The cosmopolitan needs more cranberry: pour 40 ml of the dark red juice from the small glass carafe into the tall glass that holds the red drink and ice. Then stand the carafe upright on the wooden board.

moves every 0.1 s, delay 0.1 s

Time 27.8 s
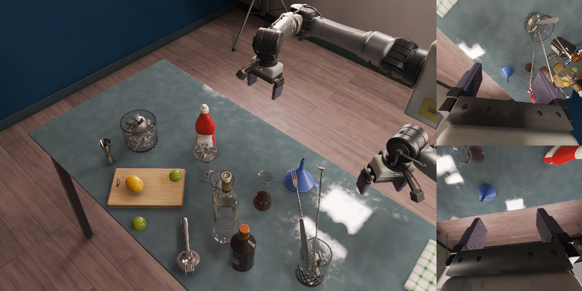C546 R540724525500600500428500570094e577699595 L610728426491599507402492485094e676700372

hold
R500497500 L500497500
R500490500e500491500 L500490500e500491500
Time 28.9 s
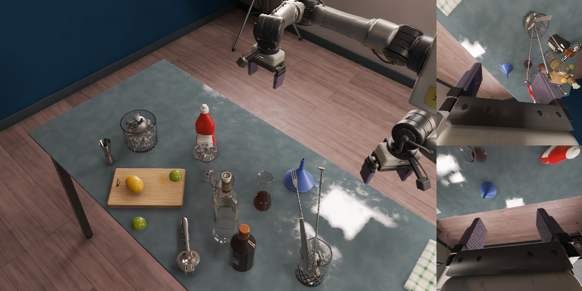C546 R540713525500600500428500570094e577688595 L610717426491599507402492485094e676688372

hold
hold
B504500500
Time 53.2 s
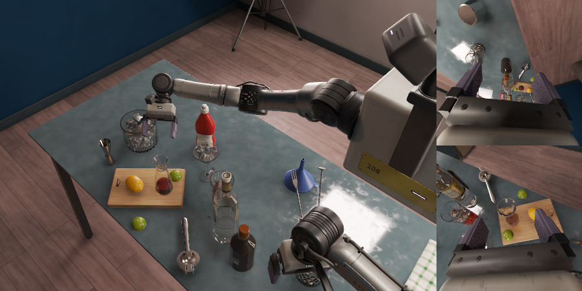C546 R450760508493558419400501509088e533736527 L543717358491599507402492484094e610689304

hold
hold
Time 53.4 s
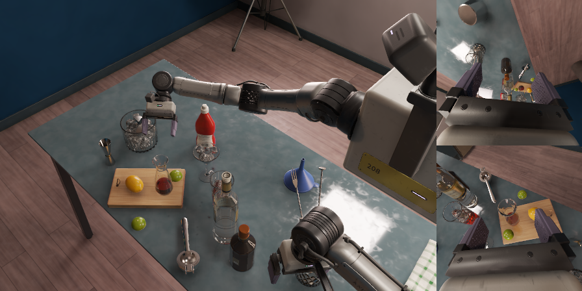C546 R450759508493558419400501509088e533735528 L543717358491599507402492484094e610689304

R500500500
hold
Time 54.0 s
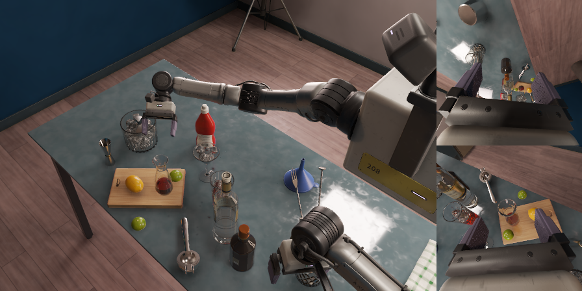C546 R450759508493557418400501509088e533735527 L543717358491599507402492484094e610688304

hold
hold
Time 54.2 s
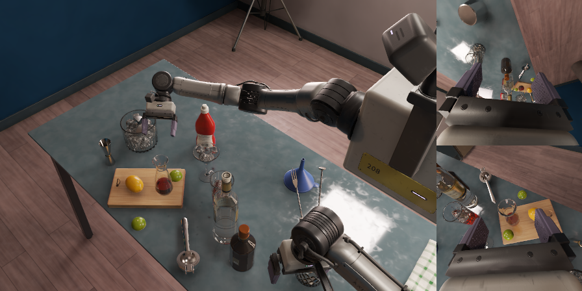C546 R450759508493557418400501509088e533735527 L543717358491599507402492484094e610688304

hold
hold
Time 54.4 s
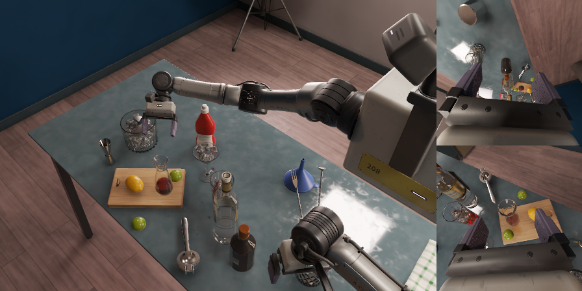C546 R450759508493557418400501509088e533735527 L543717358491599507402492484094e610688304

hold
hold
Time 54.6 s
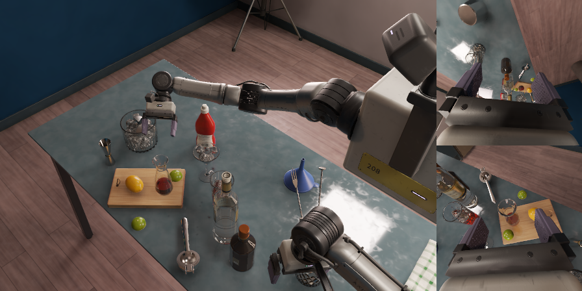C546 R450759508493557418400501509088e533735527 L543717358491599507402492484094e610688304

hold
hold
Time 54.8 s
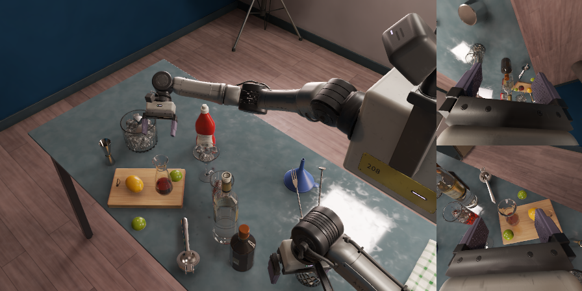C546 R450759508493557418400501509088e533735527 L543717358491599507402492484094e610688304

done
